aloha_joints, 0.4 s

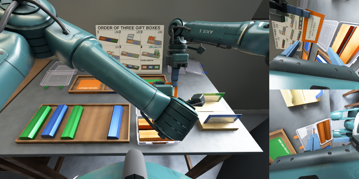R joints 103 22 -110 63 -57 103 -53, 497 -165 153, -44 -1 -90, -90 -1 44, 1. L joints 109 -6 -107 116 -125 94 36, 401 -74 162, 79 0 -61, -61 -1 -79, 96. Torso joints 324. Base. Head 0 43. Camera 112 0 477, 73 0 -68, 0 -100 0
[1.900, -0.098, -1.870, 2.027, -2.189, 1.633, 0.628, 0.88, 1.789, 0.387, -1.926, 1.094, -0.997, 1.795, -0.920, 0.00, 0.324, 0.000, 0.000, 0.000, -0.001, 0.750]

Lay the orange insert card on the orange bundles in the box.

[1.929, -0.110, -1.884, 2.061, -2.232, 1.681, 0.670, 0.88, 1.792, 0.322, -1.877, 1.122, -0.879, 1.874, -0.786, 0.00, 0.324, 0.000, 0.000, 0.000, 0.000, 0.749]
